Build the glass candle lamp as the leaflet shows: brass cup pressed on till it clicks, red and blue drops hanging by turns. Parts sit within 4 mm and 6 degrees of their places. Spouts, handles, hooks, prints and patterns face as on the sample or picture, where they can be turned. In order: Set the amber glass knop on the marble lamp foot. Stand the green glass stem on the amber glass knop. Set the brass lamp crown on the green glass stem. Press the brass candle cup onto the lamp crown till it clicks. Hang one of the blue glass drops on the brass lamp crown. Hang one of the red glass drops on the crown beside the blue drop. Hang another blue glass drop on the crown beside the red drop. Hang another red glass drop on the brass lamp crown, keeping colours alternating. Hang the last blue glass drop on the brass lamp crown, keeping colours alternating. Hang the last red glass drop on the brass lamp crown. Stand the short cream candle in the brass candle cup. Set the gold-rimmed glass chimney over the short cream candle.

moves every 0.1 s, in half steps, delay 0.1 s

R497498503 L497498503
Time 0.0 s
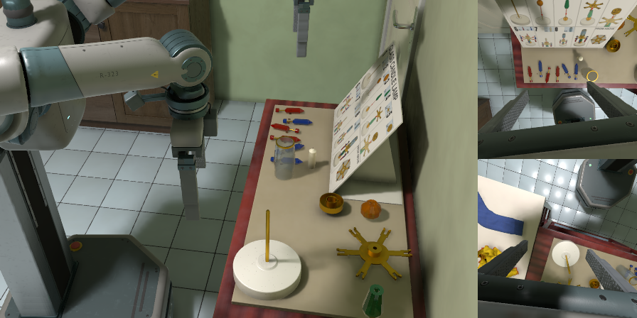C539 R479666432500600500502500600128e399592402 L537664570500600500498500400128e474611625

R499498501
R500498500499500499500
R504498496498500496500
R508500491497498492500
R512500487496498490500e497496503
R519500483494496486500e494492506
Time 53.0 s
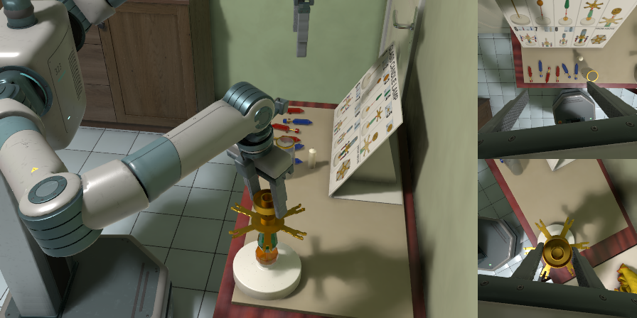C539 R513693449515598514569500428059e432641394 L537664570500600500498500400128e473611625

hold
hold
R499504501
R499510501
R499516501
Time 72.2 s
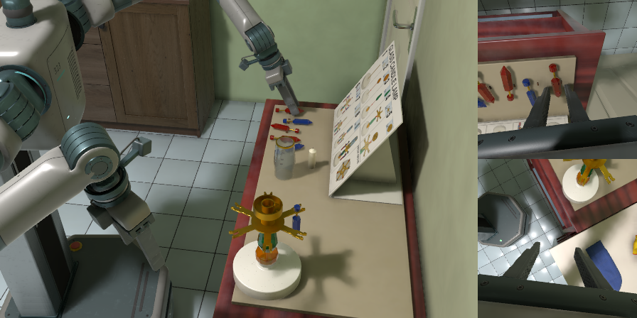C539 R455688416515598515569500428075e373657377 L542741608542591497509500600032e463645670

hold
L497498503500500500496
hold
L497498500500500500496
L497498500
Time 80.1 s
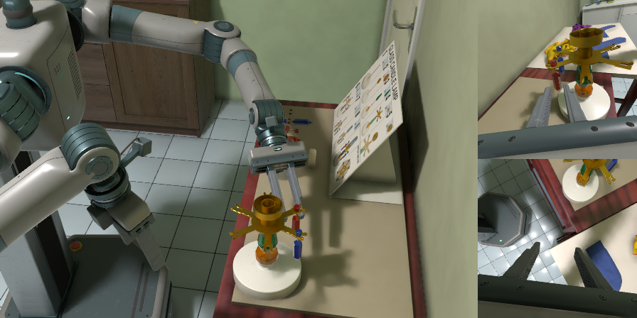C539 R455688416515598515569500428075e373657377 L527715465519544412402503480027e485675604

L525460604539516468500e510408554
L542444615549522461500e505398549
Re500498500 L551436621553526459500e502396538
L556432623554530461500e498400528
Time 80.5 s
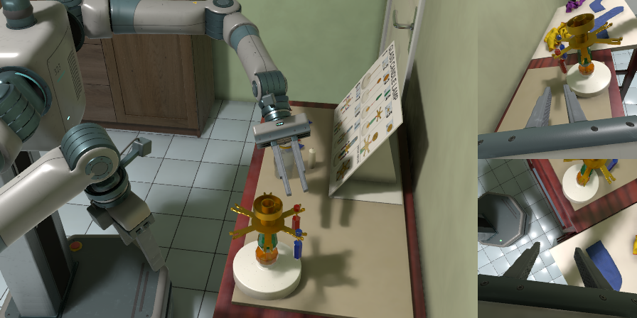C539 R455688415515598515569501428075e373657377 L533708482521560423404526494027e486660613

L556438629556530465500
L551450635557534466500
L543462641557536469500
L528486647556538471500e489442531
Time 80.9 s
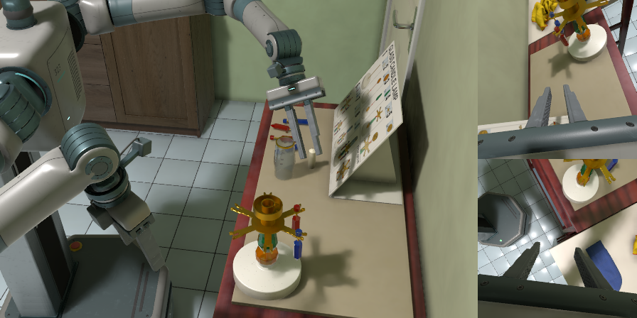C539 R455688415515598515569501428075e373658377 L542699504522578441412542523027e485646618

L516508651556540473500e488454538
L502534651556542479500e489466537
L489554647556544482500e491480536
L477574639556544485500e492494534
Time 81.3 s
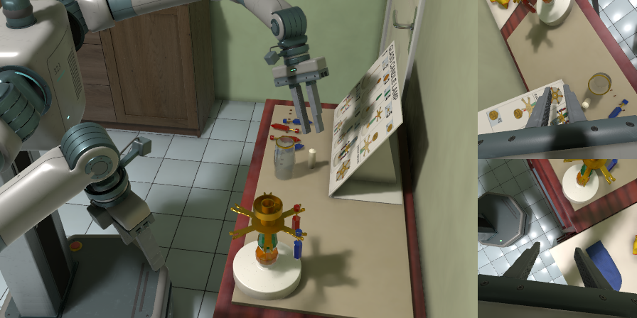C539 R455688416515598515569500428075e373657377 L543703528522590463428541555027e483639626

L470586632556544488500e492498531
L466596622555546492500e498506517
L464602612554546496500e499510510
L467598595549542498500
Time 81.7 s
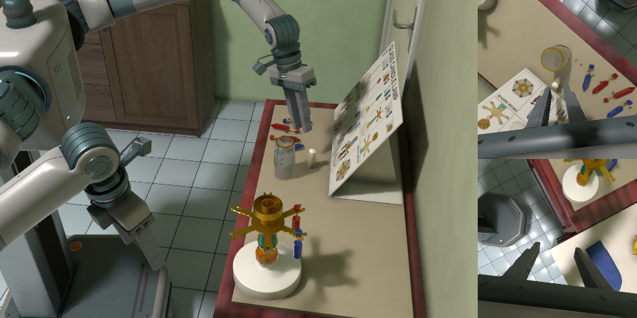C539 R455688416515598515569500428075e373657377 L538719549521597486448523582027e482639631

L472590576544538501500
L480574553534530502500
L485558533527522504500
L492534517517514502500
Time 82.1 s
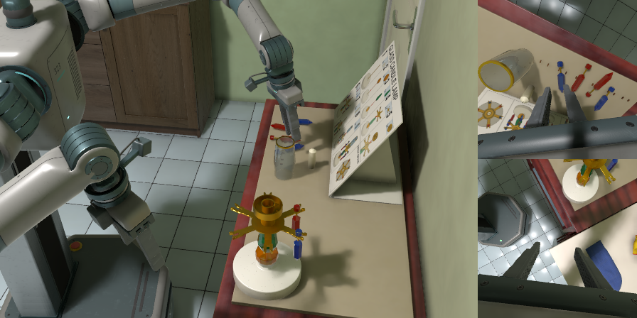C539 R455688415515598515569501428075e373658377 L535732559520598503465504593027e483643629

hold
hold
hold
hold
L499518501
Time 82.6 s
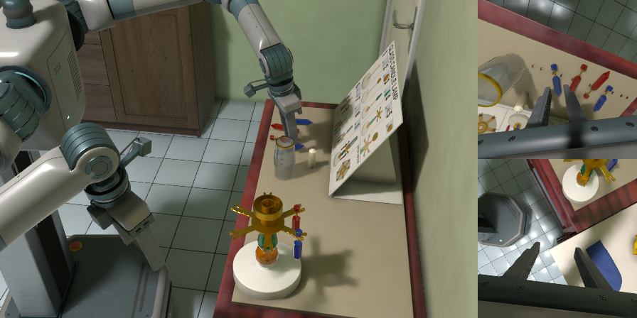C539 R455688416515598515569500428075e373657377 L535734560519598507468500595027e483643627

L499536501
L500544503
L500538503
L499524501
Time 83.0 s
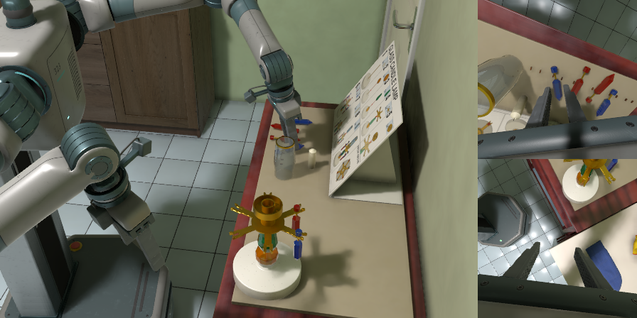C539 R455688416515598515569501428075e373657377 L535740560519598507467500595027e484647627

hold
hold
hold
L497498503499500499496
Le500492497
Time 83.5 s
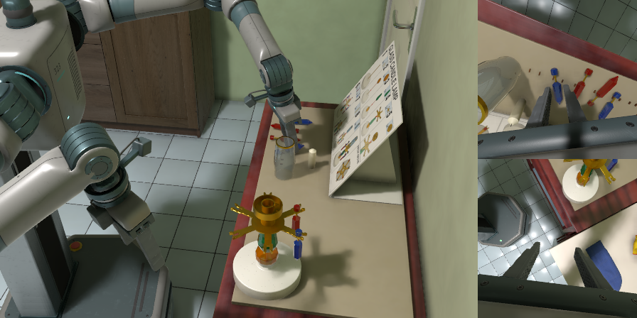C539 R455688415515598515569500428075e373657377 L535742559519598507467500595027e484649627

L499498501500500500496
L499498501
L499498501500500500496
hold
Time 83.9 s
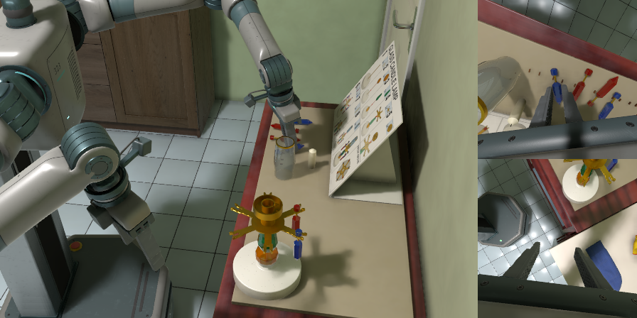C539 R455688415515598515569500428075e373657377 L535742559519598507467500595017e484647626

L497498503500500500496
hold
L499498501
hold
hold
